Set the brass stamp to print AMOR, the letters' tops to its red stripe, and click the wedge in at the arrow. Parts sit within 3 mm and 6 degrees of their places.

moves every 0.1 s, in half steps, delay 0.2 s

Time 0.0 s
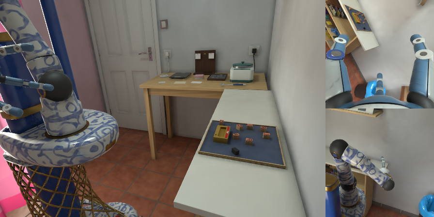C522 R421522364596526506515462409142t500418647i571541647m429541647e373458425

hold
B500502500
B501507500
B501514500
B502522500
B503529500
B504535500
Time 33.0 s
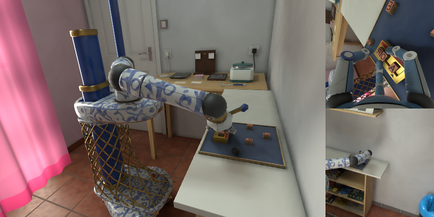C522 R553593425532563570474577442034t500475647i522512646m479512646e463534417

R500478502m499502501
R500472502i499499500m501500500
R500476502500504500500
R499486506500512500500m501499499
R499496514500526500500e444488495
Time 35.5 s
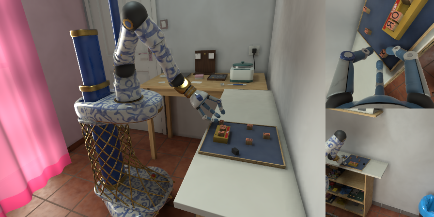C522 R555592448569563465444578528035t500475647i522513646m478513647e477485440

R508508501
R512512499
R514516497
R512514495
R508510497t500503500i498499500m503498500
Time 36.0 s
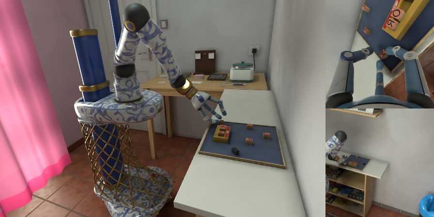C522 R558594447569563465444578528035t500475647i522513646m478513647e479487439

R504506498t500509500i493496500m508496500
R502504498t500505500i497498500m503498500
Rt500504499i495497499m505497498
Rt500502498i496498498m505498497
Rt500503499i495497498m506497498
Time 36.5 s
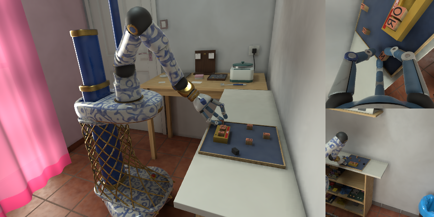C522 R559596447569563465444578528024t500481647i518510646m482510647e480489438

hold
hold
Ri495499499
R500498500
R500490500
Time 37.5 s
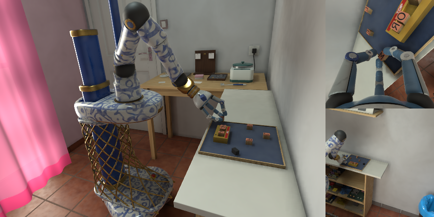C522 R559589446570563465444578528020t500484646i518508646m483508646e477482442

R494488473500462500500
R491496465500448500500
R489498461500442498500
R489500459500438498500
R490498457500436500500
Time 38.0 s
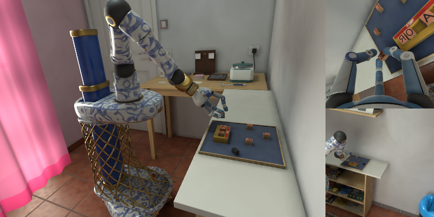C522 R558586441577563491437577507020t500484646i518508646m483508646e458484435

R488498455500436500500
R488498455500438498500
R490500455500436498500
R492500457500436498500
R493500459500436498500
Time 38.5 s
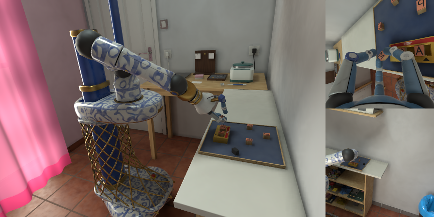C522 R555585432570564533442577472020t500484646i518508647m483508646e438511421

R493500461500438498500
R495502463500440500500e577558488
R497502468500446500500e585546495
R498504476500456500500e580534501
R499504486500470500500e560524503
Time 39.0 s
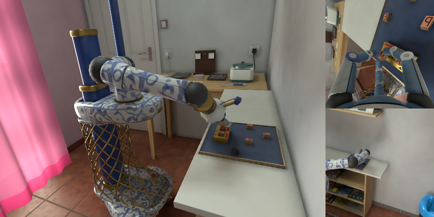C522 R552586422543564564465577447020t500484646i518508647m483508646e452528416

R501506492500482500500
hold
hold
hold
hold
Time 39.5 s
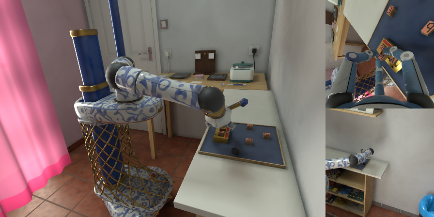C522 R551587420534564570474577442020t500484646i518508647m483508646e461532417

hold
hold
R500500500
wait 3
R500506498498500500500
R500512498498498500500
R500520498498498500500
R500524500
R502518502
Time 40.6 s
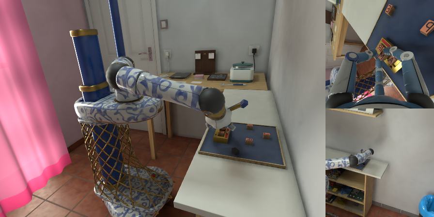C522 R551589420533564569474577441020t500484646i518508647m483508646e461533417

R502510504
R501504506
R502502504
R502504502
R500508500
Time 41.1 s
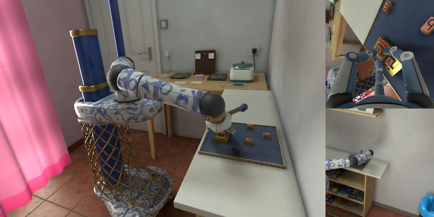C522 R552592421533564569474576441020t500484646i518508647m483508646e462534417

R500508500
R500506500
hold
hold
hold
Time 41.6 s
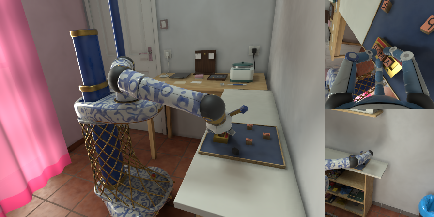C522 R552593421533564569474576441020t500484646i518508647m483508646e462535417

hold
Rt500499500i496500499m504500499
Rt500496500i499502499m500502499
Rt500492501i503504500m496504500
Rt500492501i504504500m495505500
Ri504504501m495504501
Ri504503500m495504501
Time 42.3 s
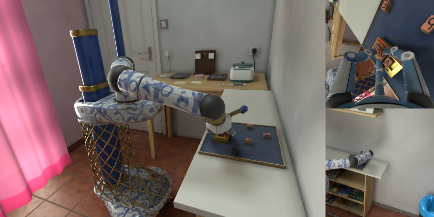C522 R552593421533564569474576441027t500478646i519510646m482509646e462534417

Rm495505501
Ri503503500
Ri503503501
Rm496505502
Rm496505502
Rm495506502
hold
R500498500m495506502
R498490500i502503502
R498480500i501502501m495506502
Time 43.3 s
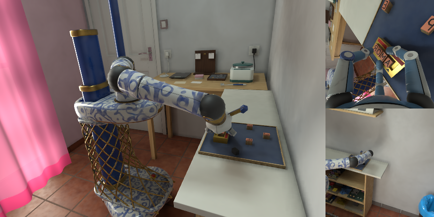C522 R552593421533564569474576441034t500475647i522513646m479511646e462534417

R500474500i499499500m498503501
R501478494500506500500i498498499m502498500
R499488484500512500500m504496499
R497494468502524500500e472500496
R498500452502538500500e456502494
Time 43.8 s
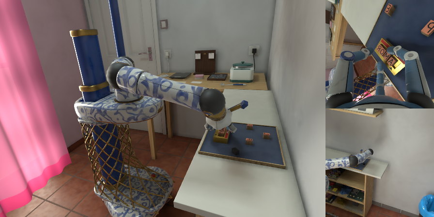C522 R552588420535565568472576441038t500475647i523514647m475516648e460531416

R495500437502548500500e444498495
R496498431502552500500m500499500
R496500427502554500500
R498500430502556498500
R498504434502552498500
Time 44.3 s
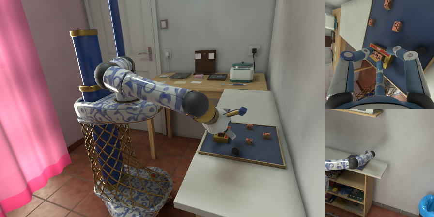C522 R552588405557564552453577457036t500475647i522513647m478513647e448530416

R497512442500546498500
R498520456500536500500e474502502
R498520476500522500500
R501514488
R500506496
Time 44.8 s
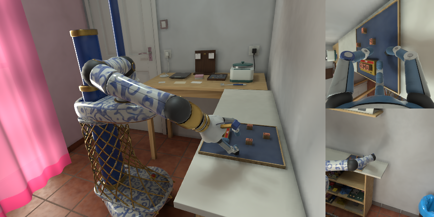C522 R552591390573563527441578479036t500475647i522513647m478513647e440529416

hold
hold
hold
R504504504
R507508511
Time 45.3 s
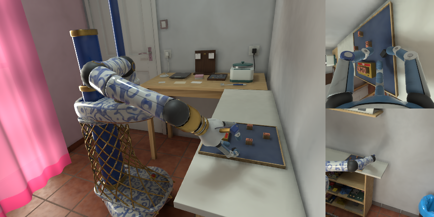C522 R552592389574563525440578480036t500475647i522513647m478513647e440529416

R511516511
R513518509
R512516505
R510512503t500503500i498498500m503498500
R504508500t500508500i493496500m508496500
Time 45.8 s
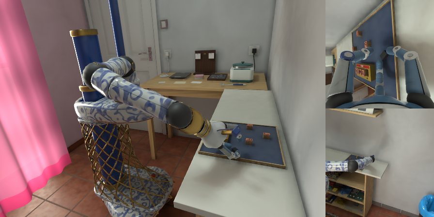C522 R554596391573563525440578480036t500475647i522513647m478513647e442531416

R502506500t500507500i494496500m506497500
Rt500504499i495497498m505497498
Rt500502499i496498498m504498498
Rt500501499m504498498
hold
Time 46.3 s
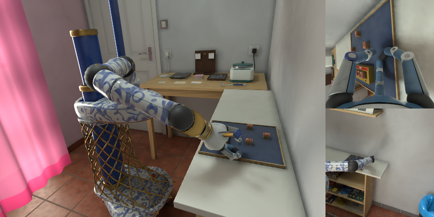C522 R555597391574563525440578480022t500482646i518509646m483509646e443532416

hold
hold
R500492502
R500482502
R500464500
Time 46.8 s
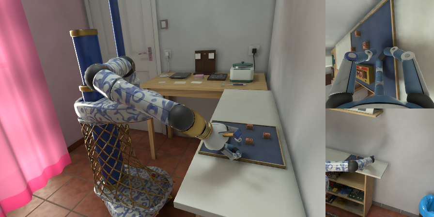C522 R555597392574563525440578480022t500483645i518509646m483508646e443531416

R498454500500498500500
R498460506500492500500
R495476514500484500500
R492490525500470500500e514516497
R489498537500456500500e531528495
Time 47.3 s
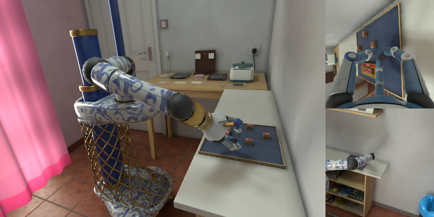C522 R554588393572563529441578476022t500483645i518509646m483508646e443526416

R488500543500448500500e545526496
R488502547500444502500e554524499
R488500549500442502500
R488502551500442502500
R490500545500448500500
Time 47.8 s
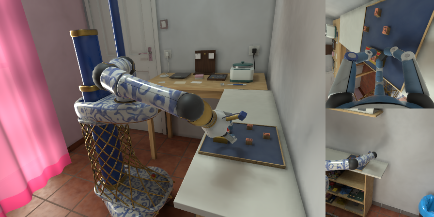C522 R550588405552564557457577453022t500483645i518509646m483508646e453532416

R493500538500456500500
R494500524500470502500
R497502514500484502500
hold
hold
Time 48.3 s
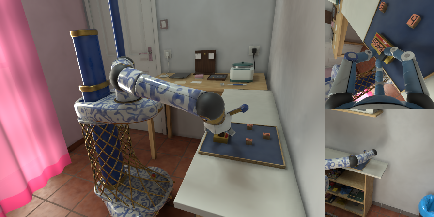C522 R548588413531564570473577442022t500483645i518509646m483508646e464533417

hold
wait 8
R500504500498498500500
R500510498496496498500
R500516498
R500518500
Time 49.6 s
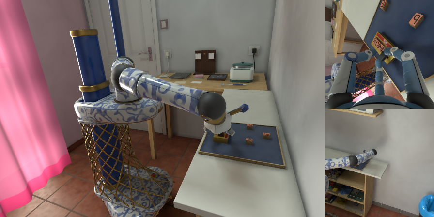C522 R548589413530565570474576441022t500483645i518509646m483508646e465534417

R502512504
R503504506
R503500506
R501500506
R502504504
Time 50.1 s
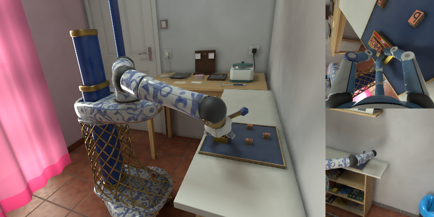C522 R548592414530565570475576440022t500483645i518509646m483508646e465535417

R500506502
R500506500
R500504500
hold
R500502500
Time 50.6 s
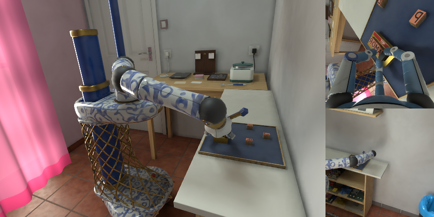C522 R549593414530565570476576440022t500483645i518509646m483508646e465535417

hold
hold
hold
hold
Rt500498500i499500499m501501499
Rt500494501i502502500m497503500
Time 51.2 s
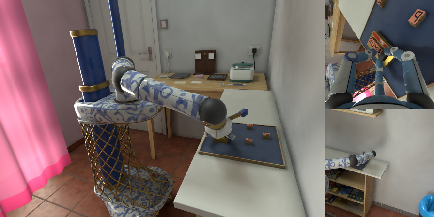C522 R549593414530565570475576440021t500483645i518509646m483508646e465536417

Rt500492501i504504500m495504500
Ri504504501m495504501
Rm495504501
Rm496504501
Ri503503501m496504501
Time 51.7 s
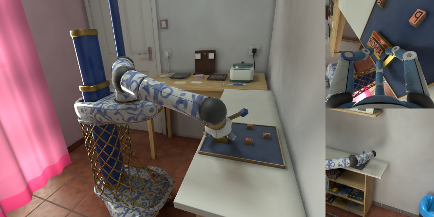C522 R549593414530565570476576440032t500475646i521512646m479511646e465536417

Rm496505501
hold
Ri503503501m496505502
R500500500m496505502
R500498500i504503501
R500494500t500503500i499500501m500502501
R498492500t500505500i497498500m503499500
R500490498i495497500m504497500
R500492498t500505500i495497500m504497500
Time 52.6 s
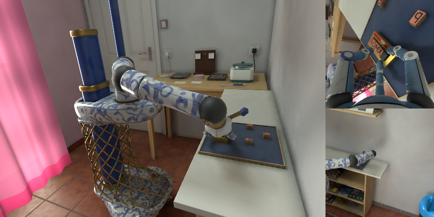C522 R549592414530565570475576440033t500477646i522513647m478513647e465535417

R500496498t500505500i495497500m504497500
R498500496500498500500t500505500i495497500m504497500
Rt500505500i495497500m504497500
R500500498t500505500i495497500m504498500
R500500498500500502500t500505500i495497500m505498500
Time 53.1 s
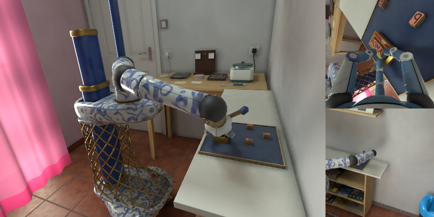C522 R548591413529565570476576440018t500485646i515509647m484509647e466535417

Rt500505500i499500499m501500499
R500504500t500505500m501500499
R500512500t500505500e498516500
R500516500t500505500e498518500
R498520498t500503498i493498497m506498497e500514500
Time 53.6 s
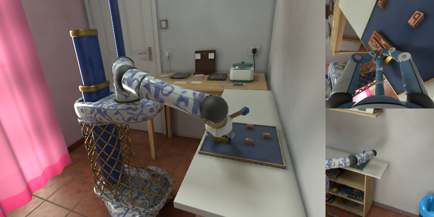C522 R548592413529565570475576440011t500493647i514506647m485507646e467536417

R498522498t500510493i482493491m517494491
R500520498t500517487i471489482m527490483
R500516500t500520485i466489476m532490478
Rt500518487m533491478
Rt500517487
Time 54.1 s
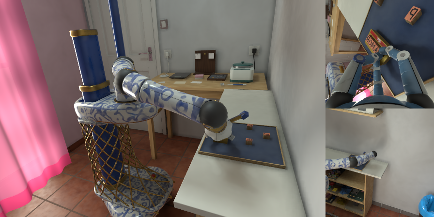C522 R548595412529565570476576440004t500499643i514498645m485499644e467538418

hold
Ri466491475m533491477
R502510504
R502504504
R500494502t500516488i469488476m530488478
R496482500t500501497i482494488m517495489
R487468493t500472506i506508499m493508499
R467448481t500456510i523518502m477518502
R450440470t500462508i528520504m473520504
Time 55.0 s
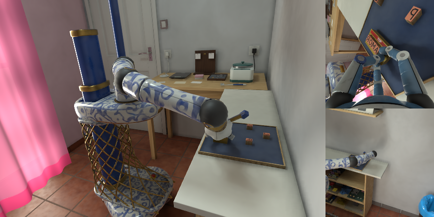C522 R548593412528565570475576440007t500505637i515497645m485498644e466535417

R445438467t500476502i519518503m482517503
R448442470i507510500
R464458479
R479476488
R492490495
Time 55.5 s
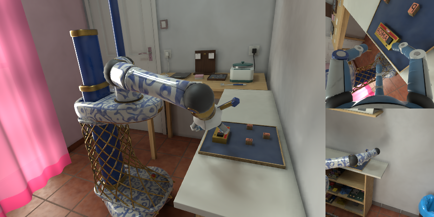C522 R535577404529565570475576440069t500458647i537521647m463521647e458527417

hold
hold
R500500500
hold
hold
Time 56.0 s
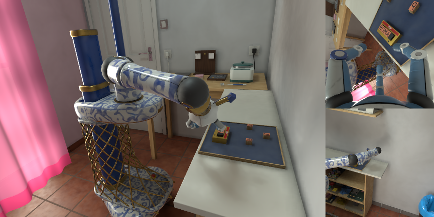C522 R534576404529565570475576440069t500457647i537521647m463521647e458527417

hold
hold
hold
hold
hold
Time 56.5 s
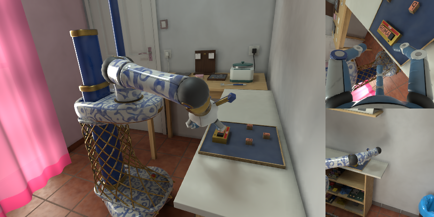C522 R534576404529565570475576440069t500457647i537521647m463521647e458527417

hold
hold
hold
hold
hold
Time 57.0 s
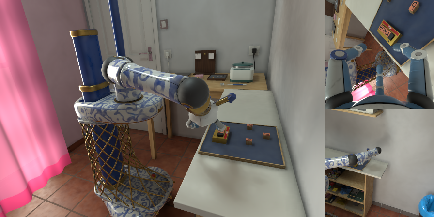C522 R534576404529565570475576440069t500457647i537521647m463521647e458527417

done
